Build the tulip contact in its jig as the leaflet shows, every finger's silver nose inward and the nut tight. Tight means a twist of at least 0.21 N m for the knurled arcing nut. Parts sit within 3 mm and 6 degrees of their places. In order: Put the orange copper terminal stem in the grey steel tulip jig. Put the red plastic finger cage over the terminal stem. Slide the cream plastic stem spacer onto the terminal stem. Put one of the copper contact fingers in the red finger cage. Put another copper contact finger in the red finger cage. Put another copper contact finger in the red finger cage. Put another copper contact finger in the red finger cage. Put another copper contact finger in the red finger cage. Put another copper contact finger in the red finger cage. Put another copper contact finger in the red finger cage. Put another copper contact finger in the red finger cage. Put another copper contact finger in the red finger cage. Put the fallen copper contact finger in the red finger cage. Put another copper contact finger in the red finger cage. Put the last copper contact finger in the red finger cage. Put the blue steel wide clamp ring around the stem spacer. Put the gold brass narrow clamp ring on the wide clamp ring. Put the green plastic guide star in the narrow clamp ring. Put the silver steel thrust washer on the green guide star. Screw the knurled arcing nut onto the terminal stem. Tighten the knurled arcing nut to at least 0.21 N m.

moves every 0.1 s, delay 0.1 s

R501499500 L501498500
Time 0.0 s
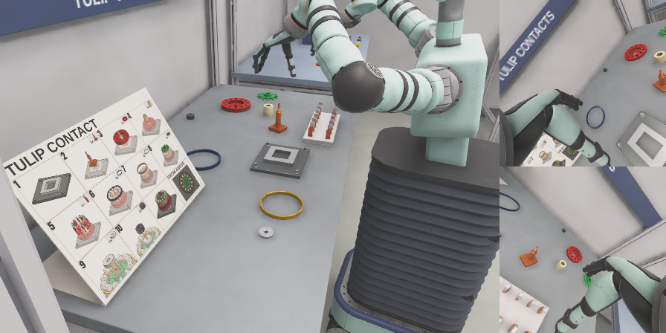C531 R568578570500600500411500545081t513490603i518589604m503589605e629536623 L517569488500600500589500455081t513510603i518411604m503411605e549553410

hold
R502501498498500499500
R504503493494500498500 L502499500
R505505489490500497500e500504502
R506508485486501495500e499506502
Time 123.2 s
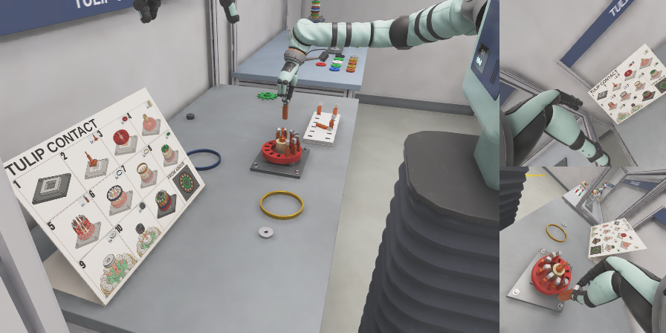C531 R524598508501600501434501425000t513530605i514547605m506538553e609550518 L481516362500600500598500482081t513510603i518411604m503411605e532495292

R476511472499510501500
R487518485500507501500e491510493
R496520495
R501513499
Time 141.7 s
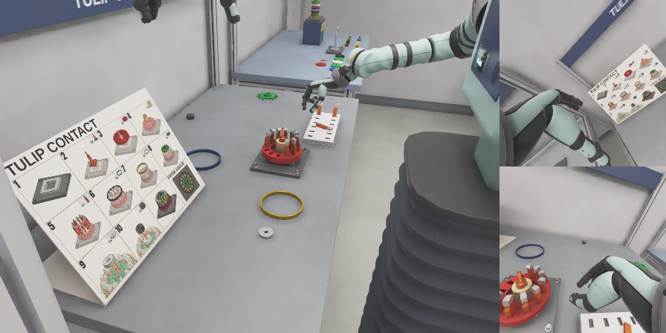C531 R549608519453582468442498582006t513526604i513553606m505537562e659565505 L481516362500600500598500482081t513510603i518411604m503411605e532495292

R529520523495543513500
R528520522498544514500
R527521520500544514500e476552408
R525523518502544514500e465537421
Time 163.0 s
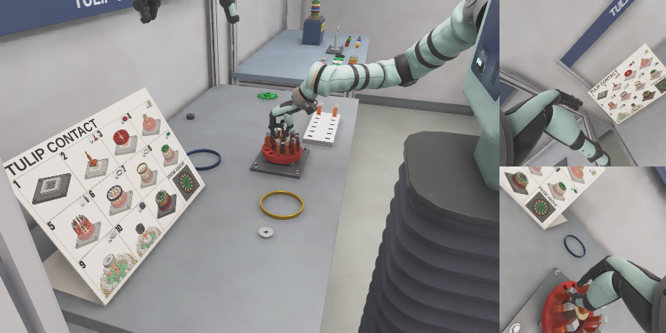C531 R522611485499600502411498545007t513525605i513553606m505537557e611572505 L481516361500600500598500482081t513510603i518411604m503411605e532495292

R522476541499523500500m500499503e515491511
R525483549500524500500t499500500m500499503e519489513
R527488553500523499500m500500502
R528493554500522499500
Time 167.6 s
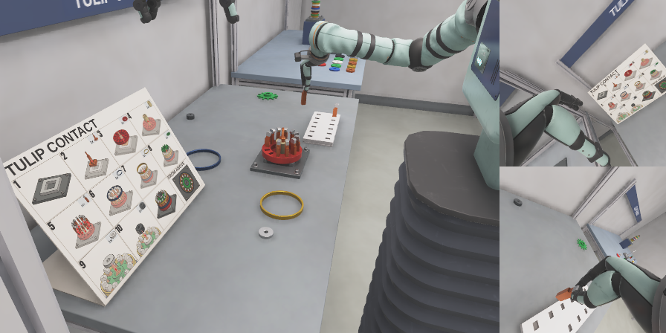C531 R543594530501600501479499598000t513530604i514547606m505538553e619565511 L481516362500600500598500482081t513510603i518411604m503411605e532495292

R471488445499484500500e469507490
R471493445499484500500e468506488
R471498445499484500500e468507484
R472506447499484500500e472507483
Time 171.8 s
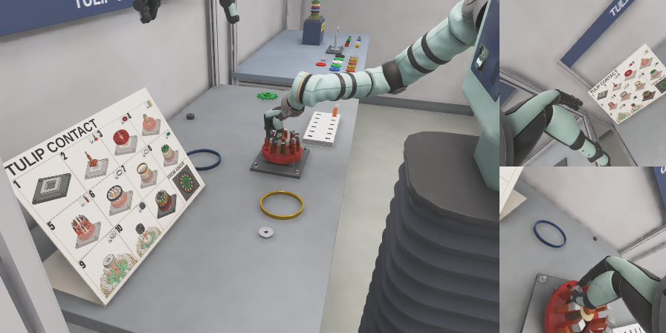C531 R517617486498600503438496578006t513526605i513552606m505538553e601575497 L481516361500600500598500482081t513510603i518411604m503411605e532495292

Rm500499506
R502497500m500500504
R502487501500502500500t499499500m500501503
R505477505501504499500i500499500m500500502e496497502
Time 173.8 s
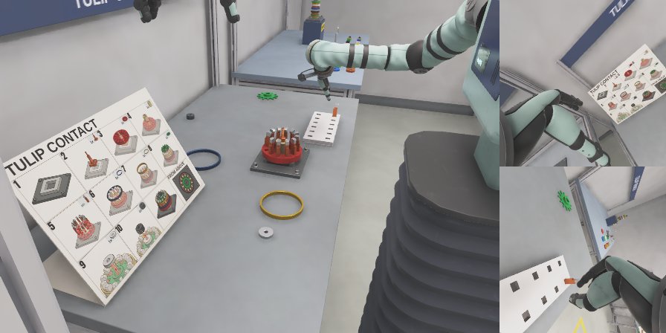C531 R573611559539592495513500599007t513526605i513553605m506537562e623563513 L481515362500600500598500482081t513510603i518411604m503411605e532495292

R523518531499512494500
R513517518500509495500
R507510508501505497500
R503503502
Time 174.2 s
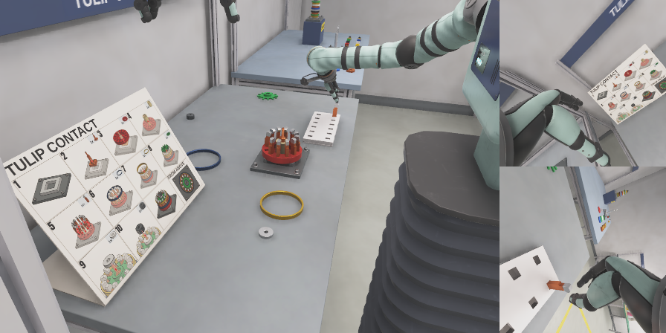C531 R582619571545588485531500595007t513526605i513553605m506537562e616562513 L481516362500600500598500482081t513510603i518411604m503411605e532495292

hold
R501498498500500500500
hold
R500499499
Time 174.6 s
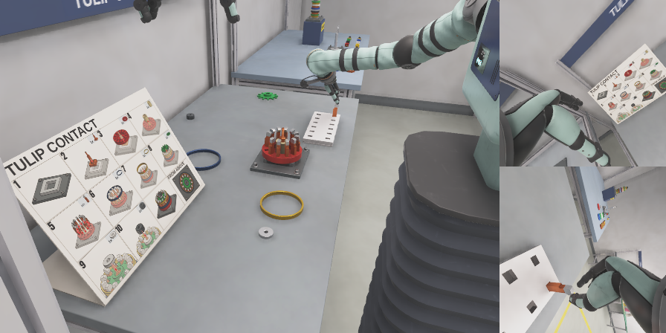C531 R583620571545588485531500595007t513526605i513553605m506537562e615562513 L481515362500600500598500482081t513510603i518411604m503411605e532495292

R500500499t500503500i500498500
R500504499t500505500i500496500
R499508498501500499500t500505500i500495500
R500507498t500505500i500495500
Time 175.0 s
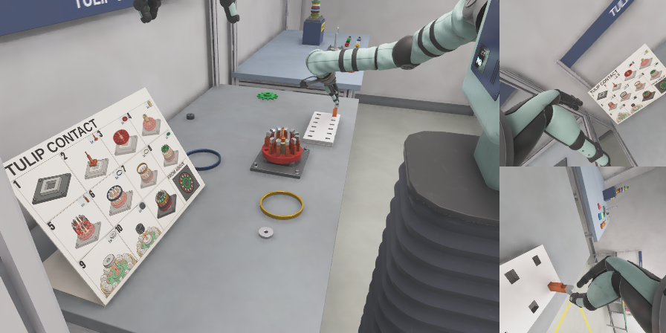C531 R582622571545588485531500595003t513528605i513551605m506537562e614562513 L481516362500600500598500482081t513510603i518411604m503411605e532495292

R501504499t500505500i501495500
R501502499t500503499i500497499
Rt501507497i501493497m500500498
Rt502509496i502490496m500500497
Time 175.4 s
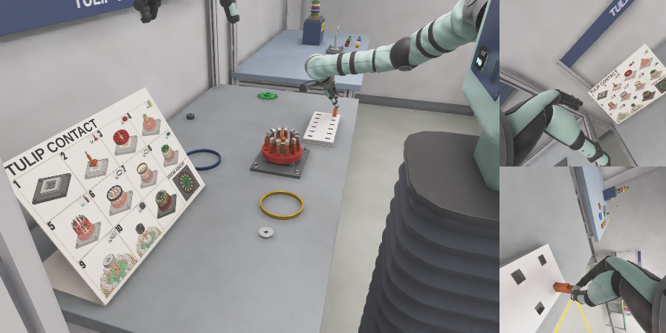C531 R582624571546588486531499595000t512530605i513549606m506537562e613563512 L481516362500600500598500482081t513510603i518411604m503411605e532495292

hold
R500497500t501510497m500500497
R500492499m500500497
R501487499
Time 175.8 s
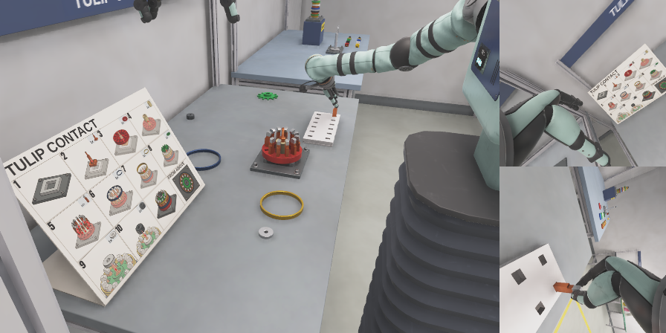C531 R582623571546588486531499595000t513531604i514548605m506537559e613563512 L481516362500600500598500482081t513510603i518411604m503411605e532495292

R501484499
R501483499m500500497
R501488499
hold
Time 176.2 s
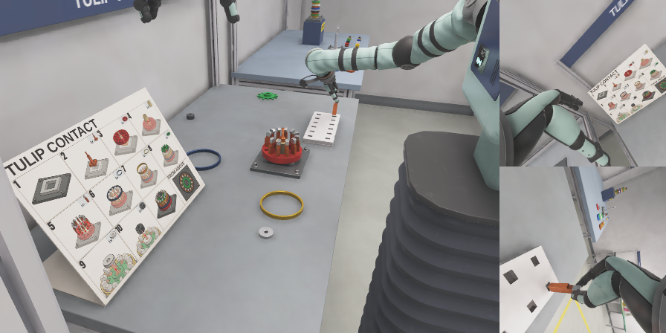C531 R582617571546588486531499595000t513531604i514548605m506537556e616562513 L481516362500600500598500482081t513510603i518411604m503411605e532495292

Rm500500498
hold
hold
Re498506496
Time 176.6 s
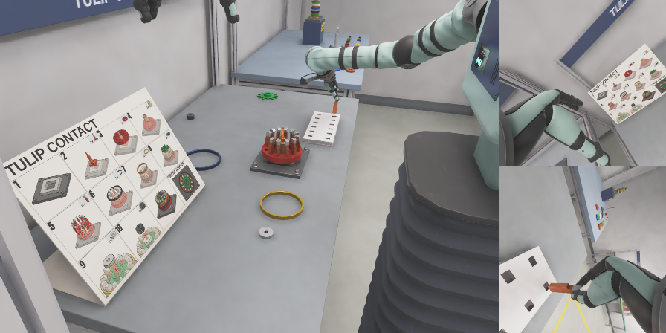C531 R582617571546588486531499595000t513531604i514548605m506537553e616562513 L481516362500600500598500482081t513510603i518411604m503411605e532495292

Re495514490
Re493517486
Re491516486
Re490515486
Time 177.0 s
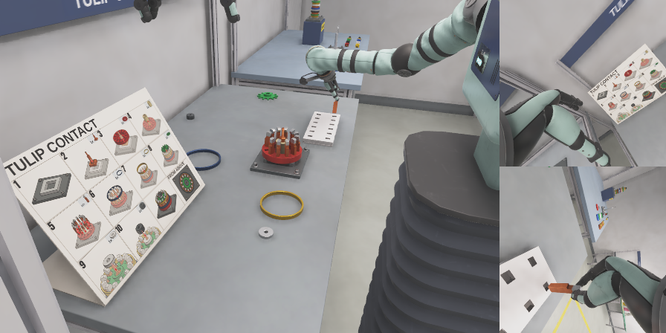C531 R582617571546588486531499595000t513531604i514548605m506537553e613568508 L481515362500600500598500482081t513510603i518411604m503411605e532495292

Re491512488
hold
R501498499
hold
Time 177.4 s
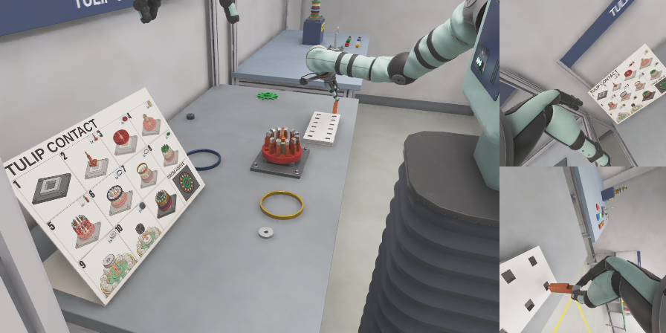C531 R582617571546588486531499595000t513531604i514548605m506537553e611571505 L481516362500600500598500482081t513510603i518411604m503411605e532495292

Rt502509497m500501499
hold
R494496493500497500500
R483492483500493500500
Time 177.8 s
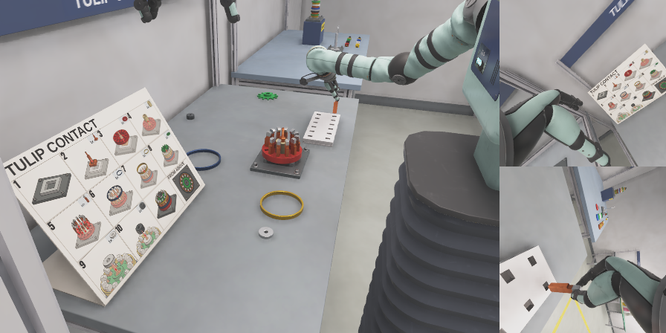C531 R581617570546588487529499596000t513531604i514548605m506538552e611572505 L481515362500600500598500482081t513510603i518411604m503411605e532495292

R470486475500483500500
R458480470500470500500
R453477464499465500500
R454478458499467500500
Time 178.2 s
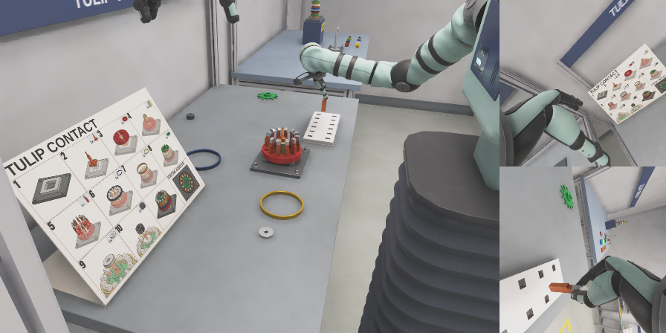C531 R564609558548588506491499600000t513531604i514548605m506538552e613576501 L481516362500600500598500482081t513510603i518411604m503411605e532495292

R457481454499474501500e493505492
R459483451499482500500e483506488
R461485448499489500500e473508479
R463487446499494500500e466509471
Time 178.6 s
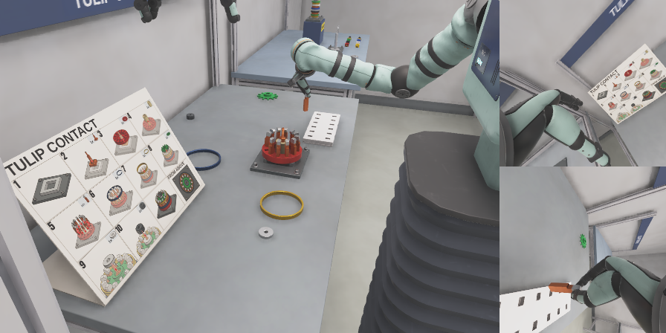C531 R545602537544588519462499592000t513531604i514548605m506538552e606580495 L481516362500600500598500482081t513510603i518411604m503411605e532495292

R464488445e462507465
R465490445499502500500e459504460
R466492445499506500500e457499456
R466494445500508500500
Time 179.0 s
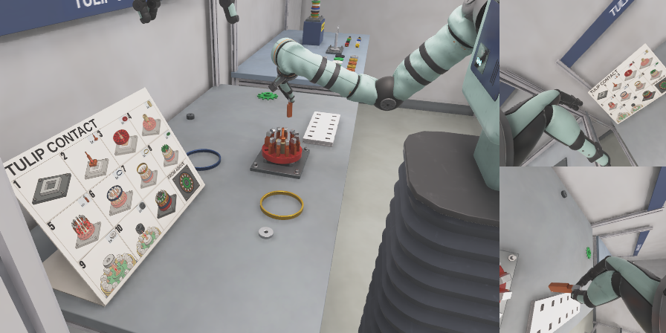C531 R528599513544588517464500593000t513531604i514548605m506538552e588582478 L481516361500600500598500482081t513510603i518411604m503411605e532495292

R468496447500510500500
R470499450500512500500
R477508462500509501500
R488518478500504501500
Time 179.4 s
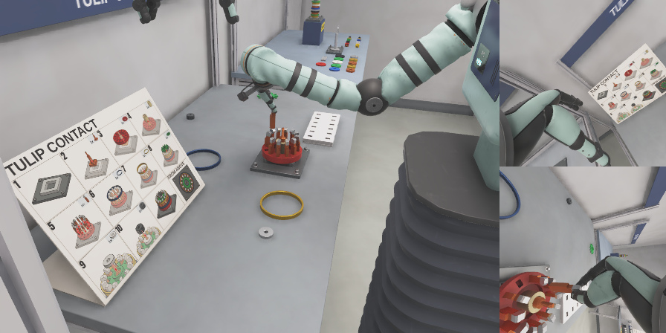C531 R515600492547588510478500598000t513531604i514548605m506538552e573575459 L480516361500600500598500482081t513510603i518411604m503411605e532495292

R497525492e498498503
R500528500499501501500
R502522502
R502510501
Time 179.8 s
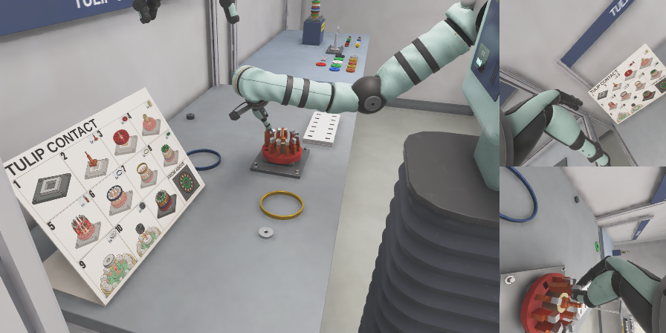C531 R513611490547588509480500598000t513531604i514548605m506538552e573575460 L481516362500600500598500482081t513510603i518411604m503411605e532495292

hold
hold
hold
hold
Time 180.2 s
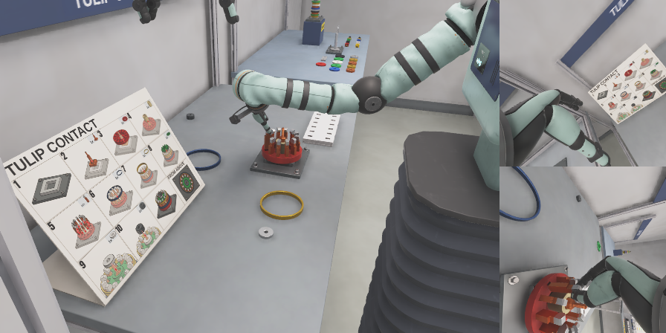C531 R513612490546588509480500598000t513531604i514548605m506538552e573575460 L481516361500600500598500482081t513510603i518411604m503411605e532495292

hold
hold
hold
R502499501
hold
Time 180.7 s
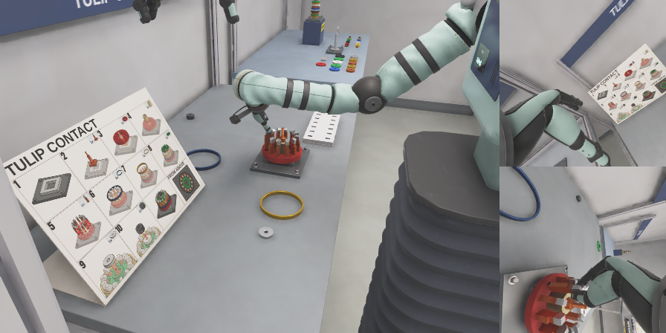C531 R513612490546588509480500598000t513531604i514548605m506538552e573575460 L481516361500600500598500482081t513510603i518411604m503411605e532495292

hold
hold
R502499501502499501500
R502500501504499501500
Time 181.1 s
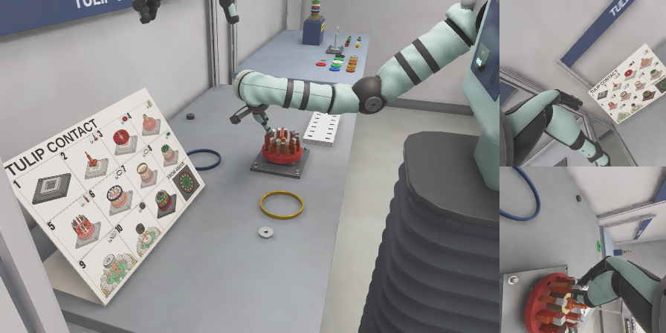C531 R514612490546588510480499598000t513531604i514548605m506538552e574576461 L481516361500600500598500482081t513510603i518411604m503411605e532495292

R502500501503500501500
hold
R501499501
hold
hold
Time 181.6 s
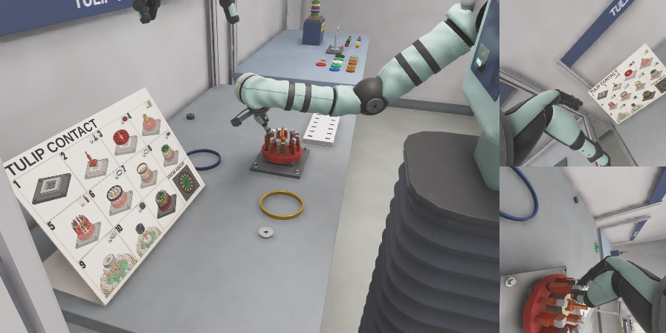C531 R514613490545588513480496598000t513531604i514548605m506538552e574576461 L481516361500600500598500482081t513510603i518411604m503411605e532495292

hold
R502500500501500500500
R502502500
R501503500501500500500
R501503500
